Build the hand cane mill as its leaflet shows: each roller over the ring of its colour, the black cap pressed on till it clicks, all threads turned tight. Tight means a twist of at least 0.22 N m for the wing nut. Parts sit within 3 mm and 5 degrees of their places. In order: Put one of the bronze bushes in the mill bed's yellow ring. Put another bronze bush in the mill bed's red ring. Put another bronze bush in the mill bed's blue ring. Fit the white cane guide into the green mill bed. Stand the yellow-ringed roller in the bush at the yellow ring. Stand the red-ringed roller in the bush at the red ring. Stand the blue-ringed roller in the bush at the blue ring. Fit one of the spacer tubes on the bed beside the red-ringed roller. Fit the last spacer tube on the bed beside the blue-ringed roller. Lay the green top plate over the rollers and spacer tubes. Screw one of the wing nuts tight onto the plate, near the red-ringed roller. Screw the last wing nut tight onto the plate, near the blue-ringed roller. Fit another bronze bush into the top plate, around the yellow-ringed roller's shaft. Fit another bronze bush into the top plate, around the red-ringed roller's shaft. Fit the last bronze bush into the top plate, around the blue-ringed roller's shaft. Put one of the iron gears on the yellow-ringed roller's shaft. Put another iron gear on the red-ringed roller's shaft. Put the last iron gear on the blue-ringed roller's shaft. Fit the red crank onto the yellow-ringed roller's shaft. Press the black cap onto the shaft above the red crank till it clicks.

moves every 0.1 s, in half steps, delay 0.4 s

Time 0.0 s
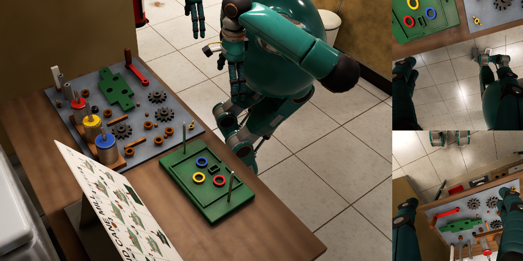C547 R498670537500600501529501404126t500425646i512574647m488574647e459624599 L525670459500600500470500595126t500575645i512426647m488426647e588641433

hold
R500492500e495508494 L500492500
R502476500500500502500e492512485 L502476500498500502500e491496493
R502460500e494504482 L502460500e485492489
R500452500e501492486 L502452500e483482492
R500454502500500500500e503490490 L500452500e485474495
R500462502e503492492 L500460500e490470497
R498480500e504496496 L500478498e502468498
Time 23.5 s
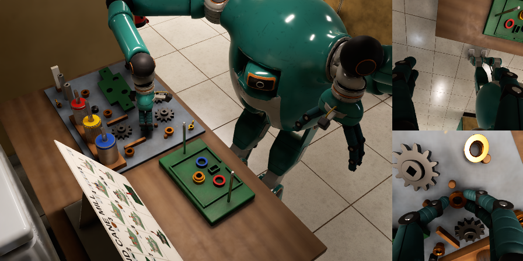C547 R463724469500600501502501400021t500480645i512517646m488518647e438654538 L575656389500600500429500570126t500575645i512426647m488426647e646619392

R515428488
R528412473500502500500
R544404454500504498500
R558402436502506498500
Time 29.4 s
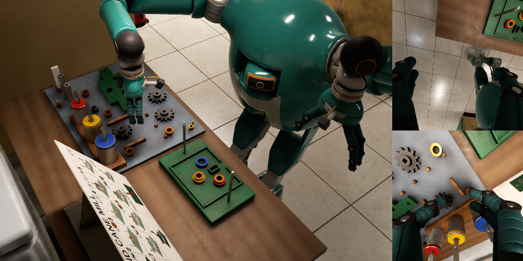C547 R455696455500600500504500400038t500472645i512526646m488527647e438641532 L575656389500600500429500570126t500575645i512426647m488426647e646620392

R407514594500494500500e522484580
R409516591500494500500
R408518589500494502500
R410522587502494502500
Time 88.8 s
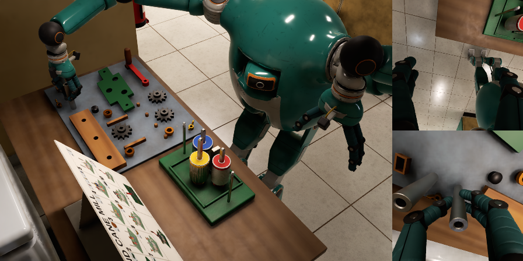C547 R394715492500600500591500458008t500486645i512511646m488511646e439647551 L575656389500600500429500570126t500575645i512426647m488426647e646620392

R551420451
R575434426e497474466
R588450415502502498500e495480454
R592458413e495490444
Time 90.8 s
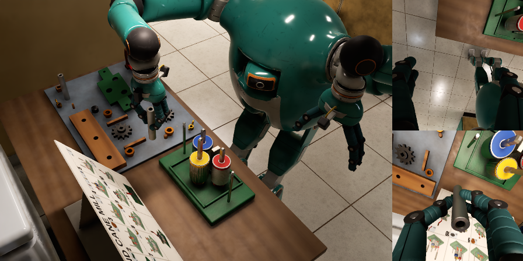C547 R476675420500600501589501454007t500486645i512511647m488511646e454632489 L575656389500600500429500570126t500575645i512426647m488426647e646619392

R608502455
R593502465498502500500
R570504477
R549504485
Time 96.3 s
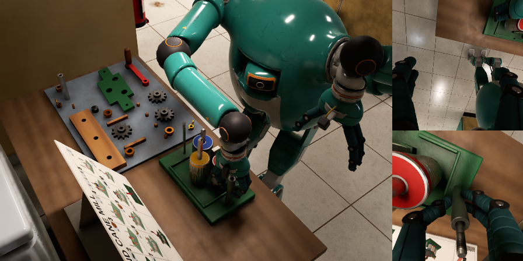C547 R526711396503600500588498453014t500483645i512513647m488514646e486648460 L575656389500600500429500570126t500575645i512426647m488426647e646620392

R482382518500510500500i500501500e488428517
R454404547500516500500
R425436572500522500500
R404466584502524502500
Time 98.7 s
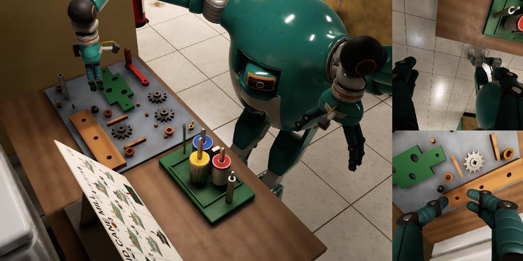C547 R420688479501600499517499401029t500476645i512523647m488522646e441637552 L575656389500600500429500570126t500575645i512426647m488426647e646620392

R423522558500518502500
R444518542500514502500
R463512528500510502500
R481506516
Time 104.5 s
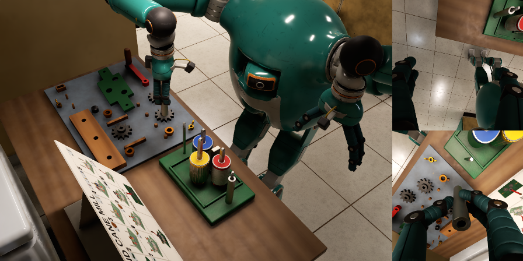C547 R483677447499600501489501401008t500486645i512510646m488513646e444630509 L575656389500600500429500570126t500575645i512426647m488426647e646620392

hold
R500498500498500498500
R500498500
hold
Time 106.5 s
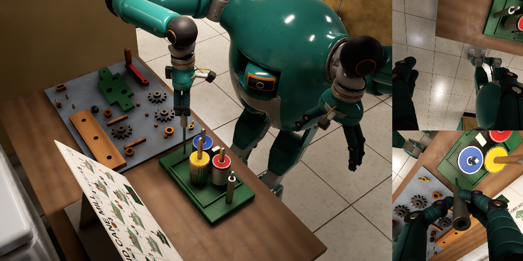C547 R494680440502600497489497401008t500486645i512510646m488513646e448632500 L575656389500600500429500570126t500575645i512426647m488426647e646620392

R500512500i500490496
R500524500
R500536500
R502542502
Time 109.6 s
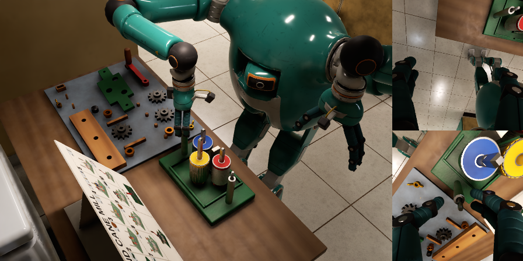C547 R495694440502600497488497401050t500465645i512532647m488533647e446641500 L575656389500600500429500570126t500575645i512426647m488426647e646620392

R434506581500524500500
R433522579502526500500
R435530575502526502500
R435538573502526502500
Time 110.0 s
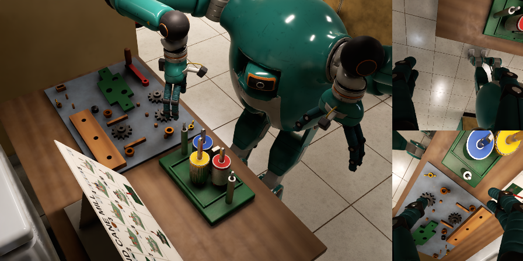C547 R487680450501600497476497403100t500441646i512558647m488558647e444631509 L575656389500600500429500570126t500575645i512426647m488426647e646620392

R435544571502524500500
R434548569502524500500e511504593
R434550567502526502500e517498587
R434550567502526502500
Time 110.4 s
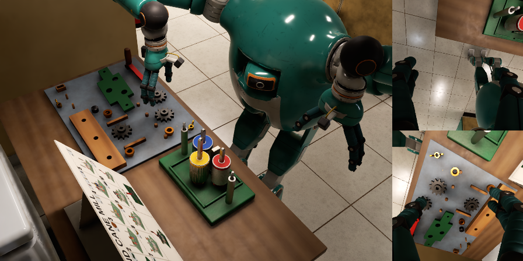C547 R471686469500600497455498411102t500440646i512559647m488559647e440633538 L575656389500600500429500570126t500575645i512426647m488426647e646620392

R434550567502524500500
R432546569502524500500
R432542569502524500500
R433540571500526500500
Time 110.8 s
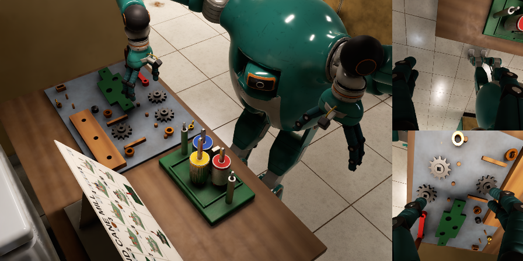C547 R457697484500600498439499421102t500440646i512559647m488559647e443634558 L575656389500600500429500570126t500575645i512426647m488426647e646620392

R435538573500526502500
R438534568502522502500
R446530562502520500500
R459522548500516500500
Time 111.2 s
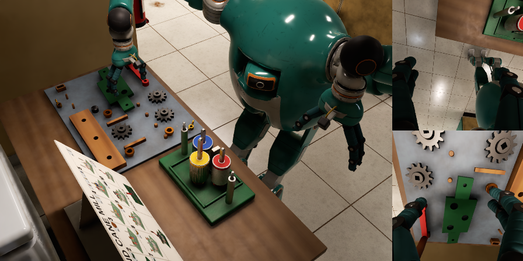C547 R442707499501600499425500434102t500440646i512559647m488559647e449632573 L575656389500600500429500570126t500575645i512426647m488426647e646620392

R471514535500512500500
R486508517
hold
R500500500
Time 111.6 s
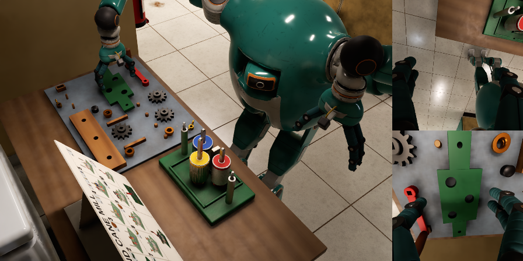C547 R430713513500600500416500446102t500440646i512559647m488559647e454630580 L575656389500600500429500570126t500575645i512426647m488426647e646620392

hold
hold
R498504498504500496500
R498510496507500489500
R497516494508500483500
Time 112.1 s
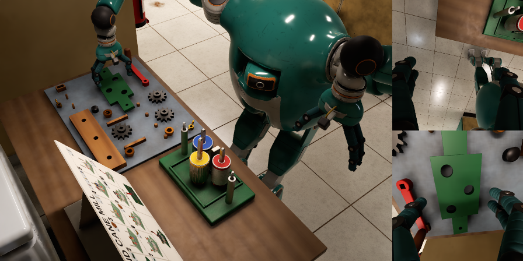C547 R428714515501600500414500448102t500440646i512559647m488559647e455630580 L575656389500600500429500570126t500575645i512426647m488426647e646620392

R498522496510500483500
R498532498507500489500
R500538500
R500532500
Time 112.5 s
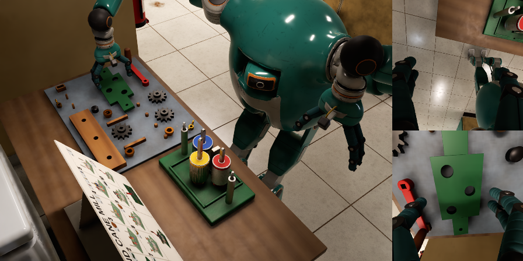C547 R428716515508600504415509449102t500440646i512559647m488559647e452633577 L575656389500600500429500570126t500575645i512426647m488426647e646620392

R500522500
R500512500
hold
Rm500501500
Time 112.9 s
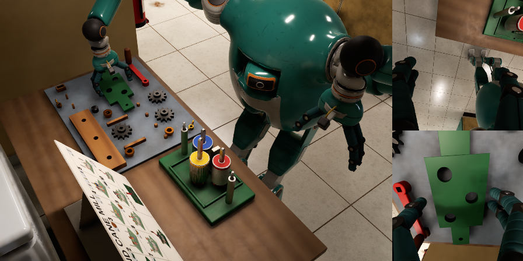C547 R428723515513599507415515449102t500440646i512559647m488559647e449636574 L575656389500600500429500570126t500575645i512426647m488426647e646620392

Ri500501500
Rt500506500i500497500m500497500
R498502500i500496500m500496500
hold
Ri500496500m500496500
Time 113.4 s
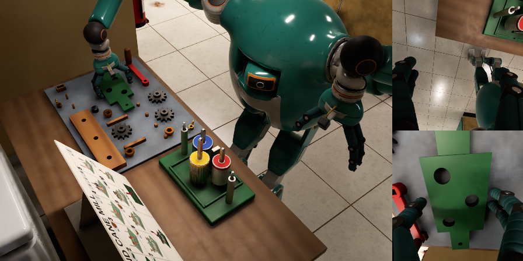C547 R428724515512599507415514449102t500440646i512559647m488559647e449637573 L575656389500600500429500570126t500575645i512426647m488426647e646620392

Rt500501500i500496500m500495500
Rt500501500i500496500
Rt500502500i500495500m500495500
Rt500503500i500495500m500501500
Rt500499500i500499500m500499500
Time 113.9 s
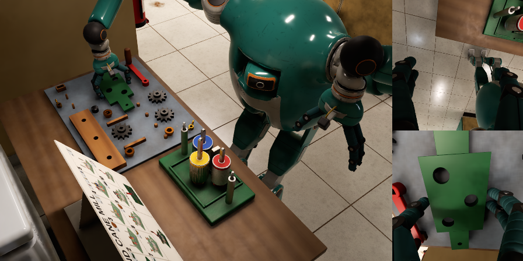C547 R428725515512599507415514449093t500445646i512556647m488556647e449637573 L575656389500600500429500570126t500575645i512426647m488426647e646620392

Rt500512501i500490501m500489501
Rt500526499i500480500m500478500
Rt500536495i500471498m500470498
R500498500
R500478500t500536494i500470497m500470497
R504454498
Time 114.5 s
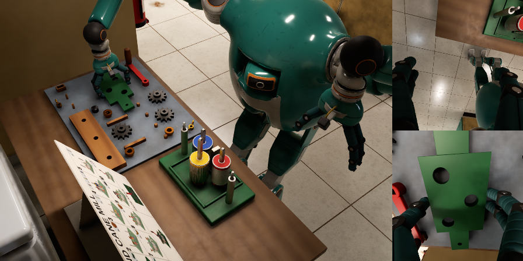C547 R428725515512599507415514449087t500448646i512552647m488552647e449637573 L575656389500600500429500570126t500575645i512426647m488426647e646620392

R514430483500498502500
R529418463
R546420439498498502500e492488477
R562430420498498502500e482492462
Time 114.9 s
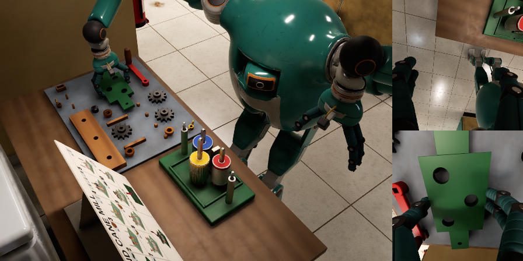C547 R428720515513599507415515449085t500449646i512551647m488551647e449636574 L575656389500600500429500570126t500575645i512426647m488426647e646620392

R572436411498496502500
R573438406498496502500
R573440406498498502500
R573440408496498502500
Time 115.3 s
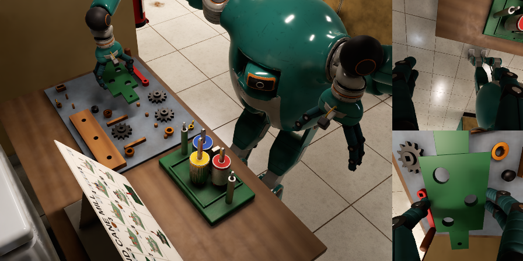C547 R437704502510599507416513448085t500449646i512551647m488551647e448633570 L575656389500600500429500570126t500575645i512426647m488426647e646620392

R573442408496498502500
R575444408498498502500e487486391
R577446406498496502500e495482388
R579450406496496502500e505484385
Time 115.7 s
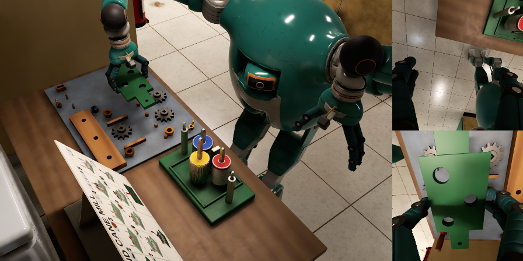C547 R453691482508600505417509445085t500449646i512551647m488551647e441634553 L575656389500600500429500570126t500575645i512426647m488426647e646620392

R581458406496498502500e516482380
R583462407498498502500e528478379
R587470405498496502500e537480384
R587478405496496502500e547484387
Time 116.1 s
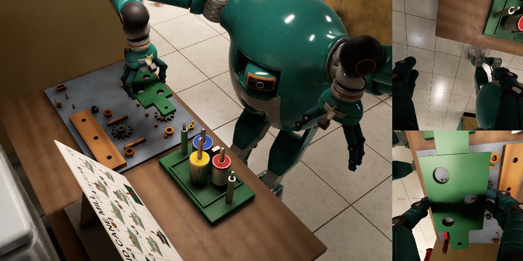C547 R470680461505600504418507443085t500448646i512551647m488551647e440631528 L575656389500600500429500570126t500575645i512426647m488426647e646619392

R587488407496498502500e557486390
R584494409496498502500e562490399
R576500418496498502500e562492416
R564506431496498502500
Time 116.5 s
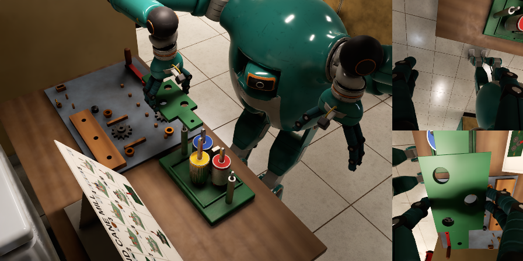C547 R489674440503600503419504442085t500448646i512551647m488551647e448627501 L575656389500600500429500570126t500575645i512426647m488426647e646619392

R547506449
R533506467
R516502482
hold
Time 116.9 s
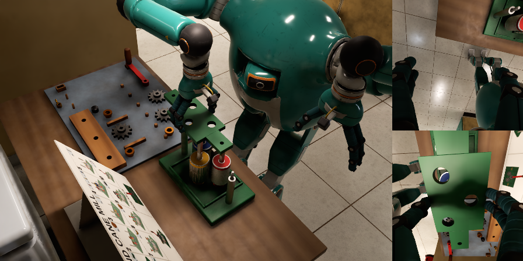C547 R505674422501600501420501440085t500448646i512551647m488551647e462625482 L575656389500600500429500570126t500575645i512426647m488426647e646620392

hold
hold
hold
R500500502498498504500
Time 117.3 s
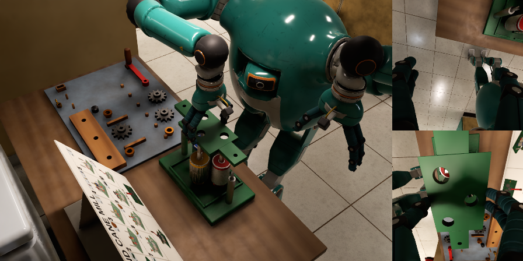C547 R510676417500600501420501440085t500448646i512551647m488551647e466626477 L575656389500600500429500570126t500575645i512426647m488426647e646620392

R502506502497500506500
R502518502
R502530500
R500536500
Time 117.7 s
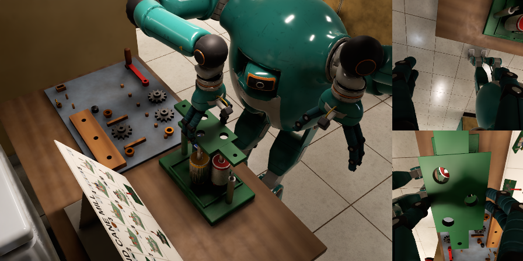C547 R510676417500600500420500440085t500448646i512551647m488551647e466626477 L575656389500600500429500570126t500575645i512426647m488426647e646620392

R500534500
R500528500
R500518500
R500508502
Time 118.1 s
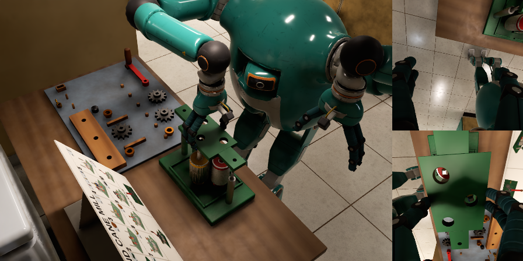C547 R510682417498600499420497440085t500448646i512551647m488551647e466629477 L575656389500600500429500570126t500575645i512426647m488426647e646620392

hold
hold
hold
R500500500
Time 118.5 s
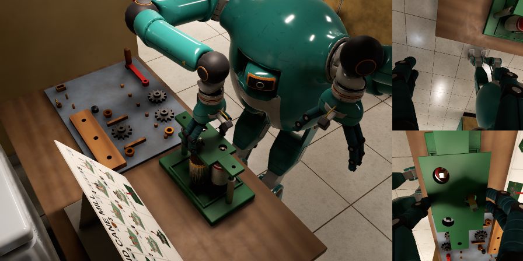C547 R510687417498600499420497440085t500448646i512551647m488551647e465631477 L575656389500600500429500570126t500575645i512426647m488426647e646620392

R500504498
R500506500
R500506500
R500508500
R500508500
R500508500
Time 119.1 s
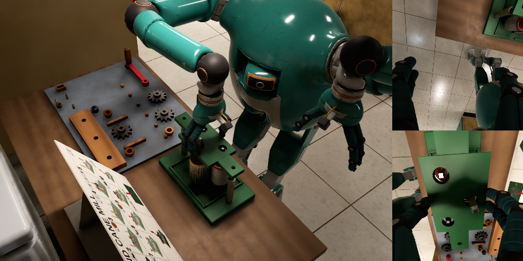C547 R510688417498600499420498440085t500448646i512551647m488551647e465632477 L575656389500600500429500570126t500575645i512426647m488426647e646620392

R502508500
R502508502
R500508502
R500508500e500498500
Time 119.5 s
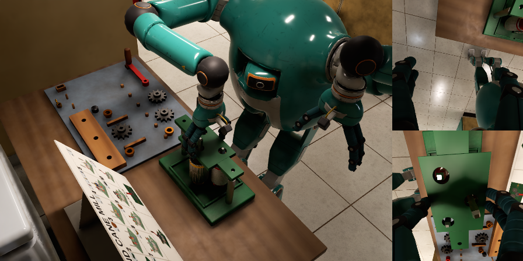C547 R510690417498600499420497440085t500448646i512551647m488551647e464634476 L575656389500600500429500570126t500575645i512426647m488426647e646620392

R500508500e500500500
R500506500
R500508500
R500508500
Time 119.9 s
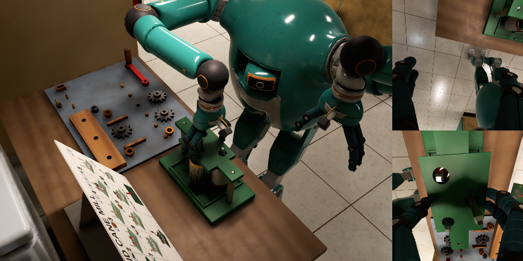C547 R510693417498600499420498440085t500448646i512551647m488551647e464635476 L575656389500600500429500570126t500575645i512426647m488426647e646620392

R500508500
hold
R500502502
hold
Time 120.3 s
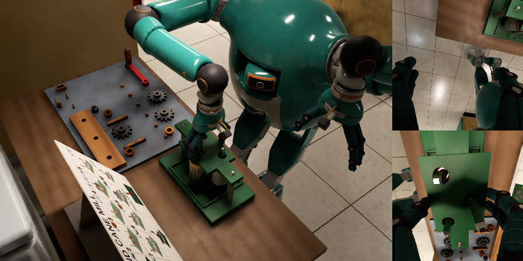C547 R510696417498600499420498440085t500448646i512551647m488551647e464636476 L575656389500600500429500570126t500575645i512426647m488426647e646620392

hold
R500504500t500519499i500485500m500485500
R500502500t500499500i500500501m500500501
Rt500499500i500501500m500501500
R500500500t500498500i500503500m500503500
R500498500t500497500i500503500m500503500
R500496500t500491500i500508500m500508500
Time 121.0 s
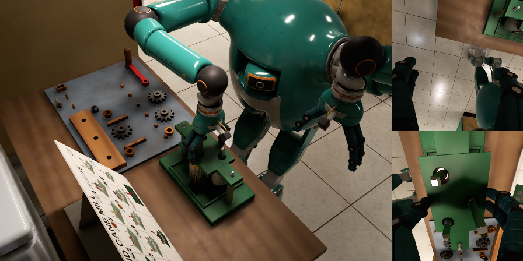C547 R510696417498600499420497440087t500447646i512552647m488552647e464636476 L575656389500600500429500570126t500575645i512426647m488426647e646620392

R500488500t500492500i500507500m500506500
R500482500502500498500t500496500i500503500m500503500
R500478500
R500478500502500498500
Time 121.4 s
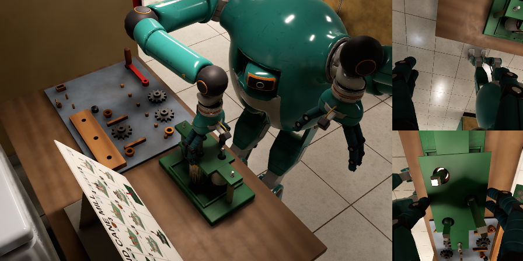C547 R510696417498600499420498440096t500443646i512556647m488556647e464636476 L575656389500600500429500570126t500575645i512426647m488426647e646620392

R500486500500500498500
R500496500
hold
hold
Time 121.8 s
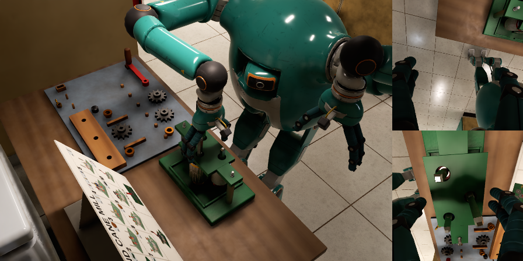C547 R510692417499600500420499440103t500439646i512559647m488560647e464634476 L575656389500600500429500570126t500575645i512426647m488426647e646620392

R500478500t500509500i500493500m500493500
R500452500t500512500i500489500m500489500
R500426502i500489500m500489500e509456505
R493414507t500507500i500489500m500489500e505452512
R456430526i500489500m500489500e477464536
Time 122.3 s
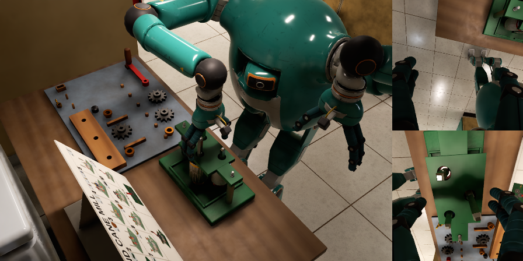C547 R510691417500600500420500440103t500439646i512559647m488559647e464633477 L575656389500600500429500570126t500575645i512426647m488426647e646620392

R418460548500498500500t500504500i500489500m500489500e448484563
R396494563t500506500i500489500m500489500e432502583
R390516565t500508500i500488500m500488500
R392534565502498500500t500508500i500488500m500488500
